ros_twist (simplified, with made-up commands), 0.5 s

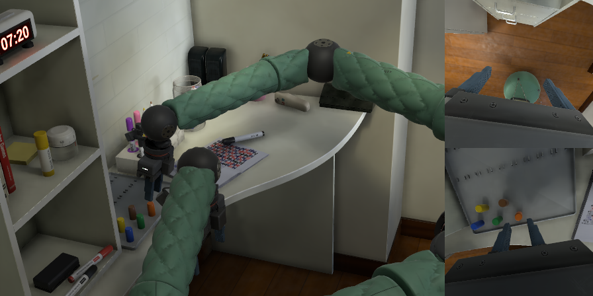R 885 -24 829, 21 2 -98, 7 -100 0, 34. L 613 188 865, 0 0 -100, 0 -100 0, 110. Base. Camera 9 1191 1768, 42 -77 -49, -89 -45 -7

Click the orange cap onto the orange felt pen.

right_twist: {linear: {x: 0.017, y: 0.001, z: -0.073}, angular: {x: 0.00, y: 0.00, z: 0.00}}
right_gripper: {position: 0.034}
left_twist: {linear: {x: 0.001, y: 0.000, z: -0.001}, angular: {x: 0.00, y: 0.00, z: 0.00}}
left_gripper: {position: 0.110}
cmd_vel: {linear: {x: 0.000, y: 0.000}, angular: {z: 0.000}}
